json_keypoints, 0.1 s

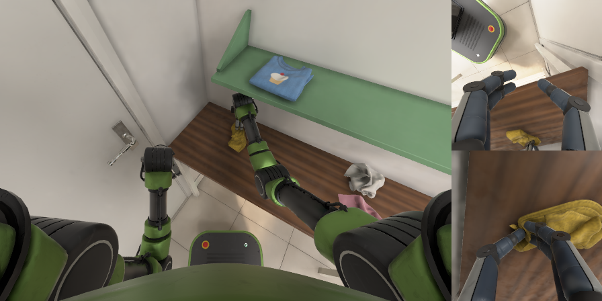R 689 -71 821, -8 0 -100, -99 7 8, 0, tips 0 -10 145, 12 4 147, -12 5 147. L 412 227 877, 7 -4 -100, 83 55 4, 34, tips 0 26 145, 12 -25 146, -12 -25 146. Base. Camera 102 1 1531, 52 0 -85, 0 -100 0
{"right": {"points": [698.9, -70.9, 940.3, 699.3, -71.3, 819.9, 679.4, -70.0, 821.5], "thumb": [0.0, -9.6, 145.2], "index": [11.5, 4.1, 147.1], "middle": [-11.5, 5.1, 146.7]}, "left": {"points": [403.3, 231.5, 996.8, 434.8, 241.4, 878.3, 389.7, 211.6, 876.2], "thumb": [0.0, 26.2, 145.1], "index": [11.5, -25.1, 146.3], "middle": [-11.5, -25.1, 146.4]}, "base": [0.0, 0.0, 0.000]}

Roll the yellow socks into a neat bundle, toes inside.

{"right": {"points": [692.4, -70.5, 947.6, 699.1, -71.1, 827.4, 678.7, -69.5, 828.0], "thumb": [0.0, 13.4, 132.2], "index": [11.5, -16.0, 136.7], "middle": [-11.5, -13.1, 137.4]}, "left": {"points": [403.3, 231.4, 996.8, 434.8, 241.3, 878.3, 389.7, 211.6, 876.2], "thumb": [0.0, 26.9, 144.8], "index": [11.5, -25.0, 146.3], "middle": [-11.5, -25.0, 146.5]}, "base": [0.1, 0.1, 0.001]}
